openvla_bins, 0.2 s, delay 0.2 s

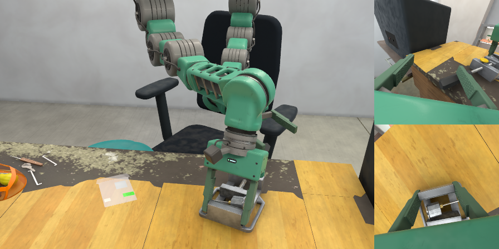R 76 178 696, -17 98 13, -88 -21 43, 72. L 232 32 901, 56 50 -66, -82 40 -40, 104. Base. Camera 496, 0 -89 -45

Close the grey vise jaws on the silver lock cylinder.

128 128 128 128 128 128 150 153 145 122 128 128 128 255 128 128 128
